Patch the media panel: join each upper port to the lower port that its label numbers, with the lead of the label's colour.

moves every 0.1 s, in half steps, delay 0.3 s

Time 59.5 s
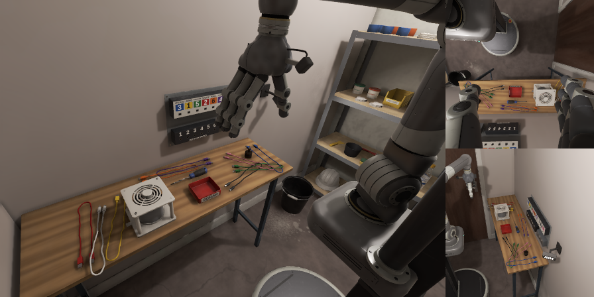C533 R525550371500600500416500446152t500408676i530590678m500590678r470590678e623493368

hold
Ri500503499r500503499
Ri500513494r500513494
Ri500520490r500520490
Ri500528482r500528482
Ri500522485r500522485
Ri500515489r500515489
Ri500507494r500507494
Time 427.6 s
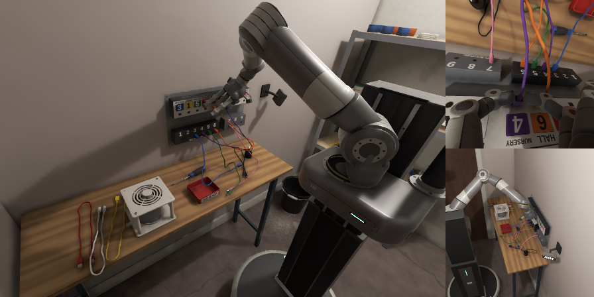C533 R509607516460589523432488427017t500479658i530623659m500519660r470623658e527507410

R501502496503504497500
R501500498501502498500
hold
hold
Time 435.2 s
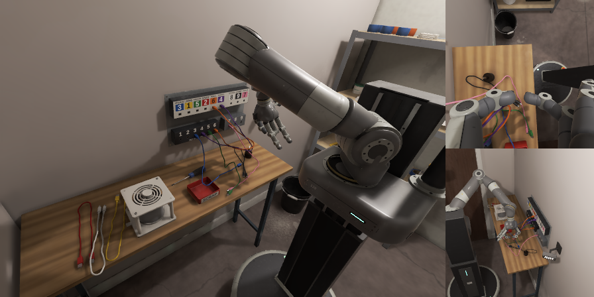C533 R565624485529595513555494417014t500480658i530620661m500518660r470620661e513519390

R492544561489440502500i500503497r500503497
R479560575493444508500i500506494r500506494
R468568582493450512500
R463572582494454515500e534530592
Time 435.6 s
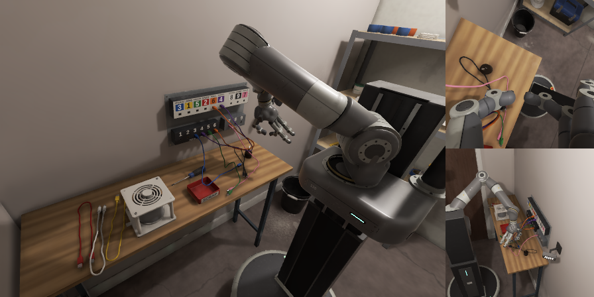C533 R567629493527595513586482452014t500480658i530618663m500518660r470618663e515519400

R461574584494456517500e539536591
R462574575494462517500e540544587
R463574565494470515500e538550576
R465574543497480509500
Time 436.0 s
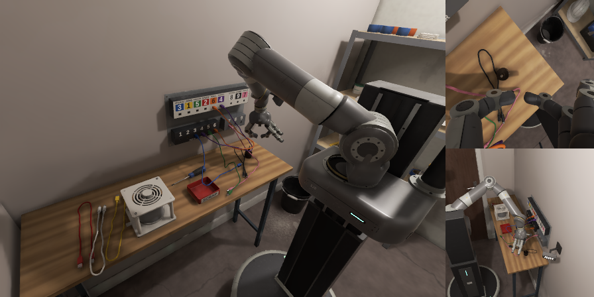C533 R560645511513598515599488489014t500480658i530619662m500518660r470619662e522524419

R466570524500490506500
R471562510
R477550504
R487528500
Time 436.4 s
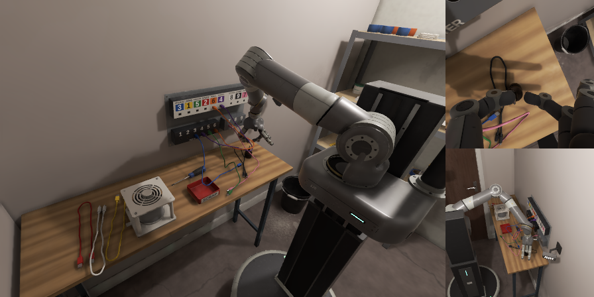C533 R552661523503599512599496510014t500480658i530619662m500518660r470619662e529535435

R496508499
hold
hold
R489518502
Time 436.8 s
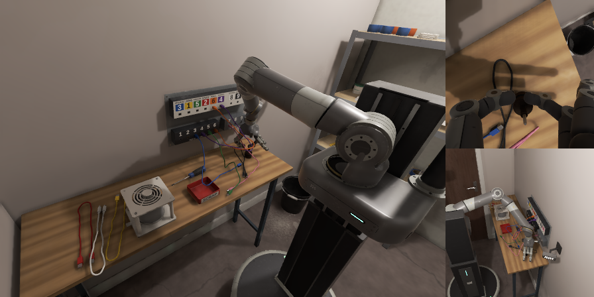C533 R548670524502599512599497510014t500480658i530619662m500518660r470619662e529543438

R479536505
R480542503
R487538501
R494532500
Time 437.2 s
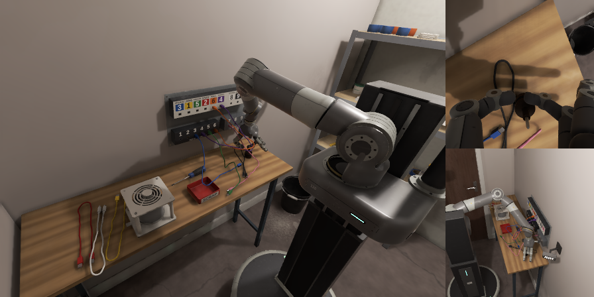C533 R547673524501599512600498510014t500480658i530619662m500518660r470619662e529544438

R497526501
hold
R500506500r500506495
Rr500506494
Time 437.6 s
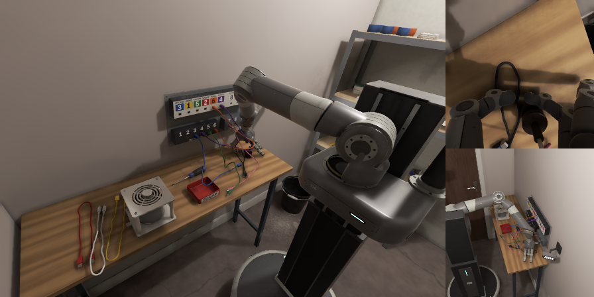C533 R544680525501599512600497510014t500480658i530619662m500518660r470619662e528551439

hold
Rt500503501m500496500
Rt500504501r500503497
Rm500496501r500503497
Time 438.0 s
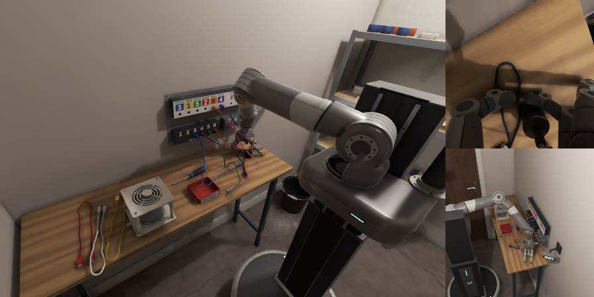C533 R544681525501599513599498510014t500481657i530619662m500518660r470622659e528553439

Rt500504501m500496501
Rm500495500
Rt500503500m500495500
Rt500504500m500495500
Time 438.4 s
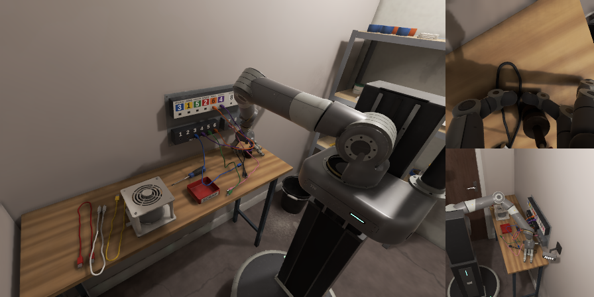C533 R543681525501599513600498510007t500483657i530619662m500514660r470622660e529553439

Rm500495500
Rt500504500m500495500
Rt500499500m500495500
Rt500503499m500494497r500503497
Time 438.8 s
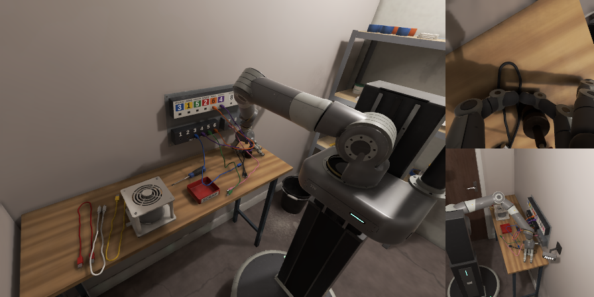C533 R544681525501599513600498510000t500486657i530619662m500508660r470621660e529553439

R501506498t500511493i500502498m500482488r500500499
Rt500518488i500499501m500473479r500497503
Rt500520486i500495504m500470475r500493505
Ri500494504r500491507
Ri500494504
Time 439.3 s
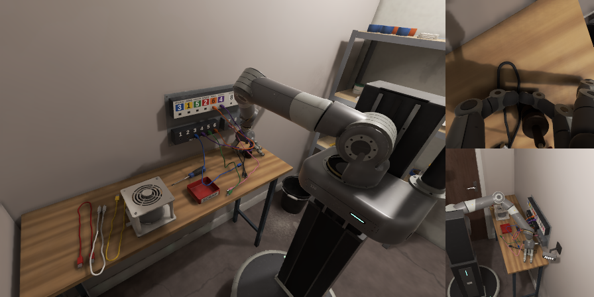C533 R544681525501599513600498509000t500486658i530618662m500507660r470620661e529552439

Ri500494504r500492506
Ri500492505
Rt500520486i500492505r500492506
R498502499m500469475
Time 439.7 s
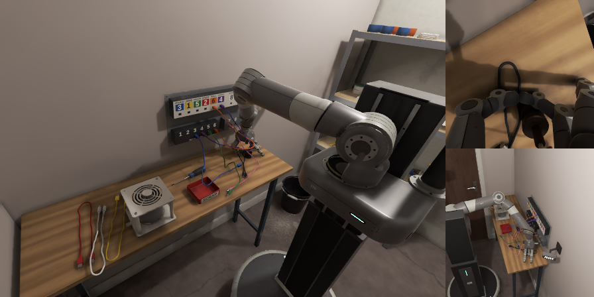C533 R544681525502599513599497510000t500487657i530611668m500507660r470619662e528553439

R502484501r500492506
R504462501i500494503
R508448501t500520486i500496502r500492505
R513442500i500497502
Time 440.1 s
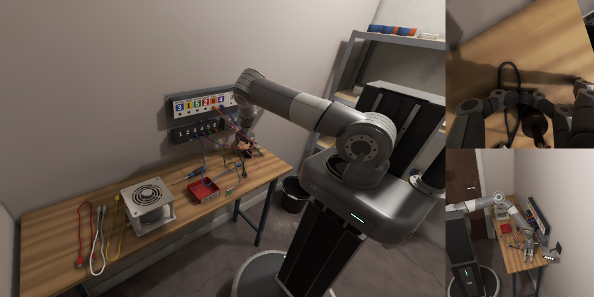C533 R544681525503599513599496510000t500487658i530607670m500507660r470617664e528553439

R510440502t500518489i500495502m500472479r500494504
R508440503t500515491i500494503m500476483r500492505
R508440501t500512493m500481487r500492505
R509436499t500511494i500496502m500483489r500497501
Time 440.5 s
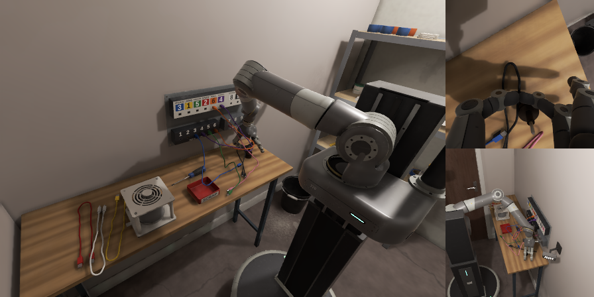C533 R546671525501599513600497510000t500488658i530601674m500507661r470607671e528545437

R509436499i500498500r500501499
R510436502t500512492m500481487
R510436502t500511493r500499500
R508436501m500482488
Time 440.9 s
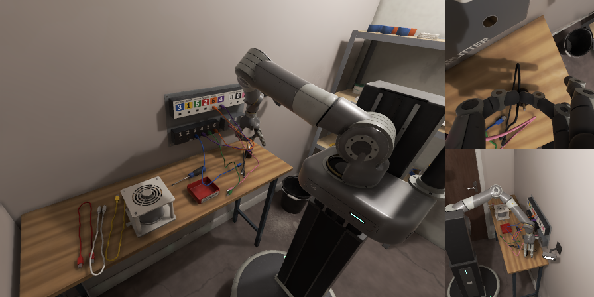C533 R548657525501599513600498510000t500488659i530595677m500507661r470599675e529535435

R506436500
R507436498r500497501
R507434498r500497501
R506436500r500497501
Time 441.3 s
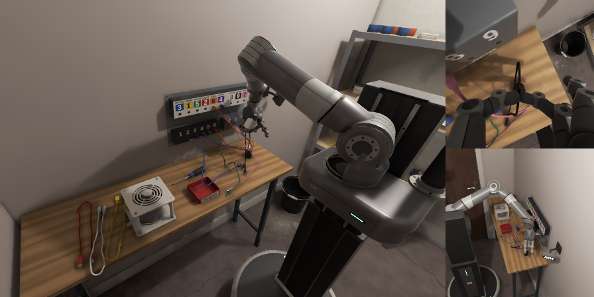C533 R550643526501599513600498510000t500488659i530594676m500507662r470599675e530527432

R506436500r500498501
R503436497
R505436498
R505436498
